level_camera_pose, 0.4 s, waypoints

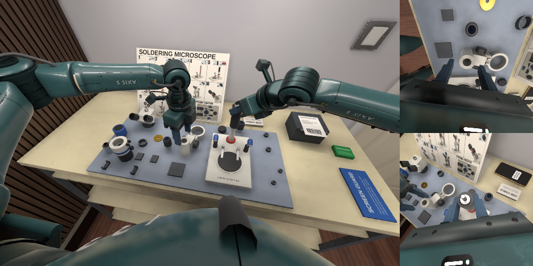R 125 308 407, -36 72 59, 85 -1 52, 31. L -57 377 355, 0 100 0, 43 0 90, 56. Base. Head 10 46. Camera 1342, 0 72 70, 100 0 0
R531577352464572559585499552031 L486594339500600500543500590056 B500500500 E500500

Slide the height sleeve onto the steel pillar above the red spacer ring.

R531579352464572559585499552000 E499500
